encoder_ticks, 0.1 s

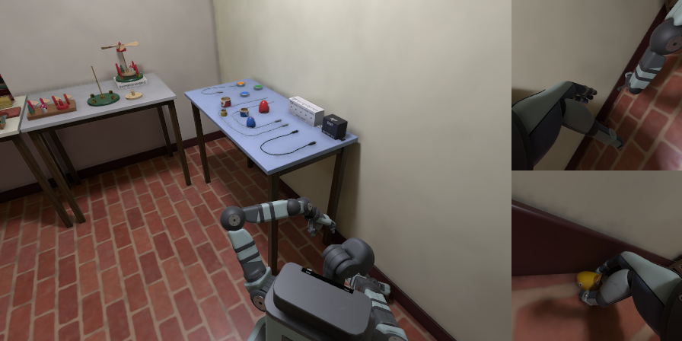R joints 71 -19 8 30 62 -10 66, 599 -190 17, 31 -10 -95, 21 -96 17, 20, tips 13 15 105, 12 57 106, 5 37 62, -8 34 56. L joints 168 40 42 119 34 -32 -45, 420 128 478, 0 -1 -100, -71 71 0, 81, tips 13 10 103, 18 -89 104, 3 -90 105, -11 -90 102. Torso joints 34. Base. Camera -416 -50 1416, 69 42 -59, 50 -87 -3
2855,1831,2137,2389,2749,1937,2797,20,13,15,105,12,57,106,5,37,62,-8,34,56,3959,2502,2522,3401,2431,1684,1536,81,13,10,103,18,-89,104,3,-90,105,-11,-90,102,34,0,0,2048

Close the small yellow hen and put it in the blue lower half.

2854,1831,2136,2388,2749,1937,2797,10,13,23,103,13,49,103,5,37,60,-8,34,54,3959,2502,2522,3401,2431,1684,1536,81,13,10,103,18,-89,104,3,-89,105,-11,-90,102,34,0,0,2048
